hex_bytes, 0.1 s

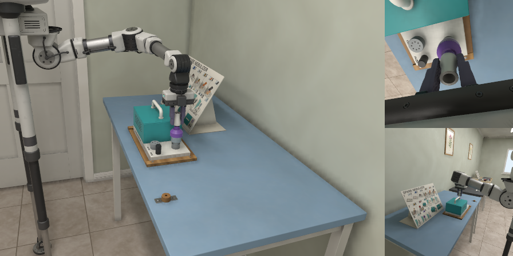R -24 507 1189, 0 100 0, 93 0 36, 28. Base. Camera 1490, 3 41 91, 100 -7 0

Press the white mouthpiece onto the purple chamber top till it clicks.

7FF7FD82E800800800FFF800800800
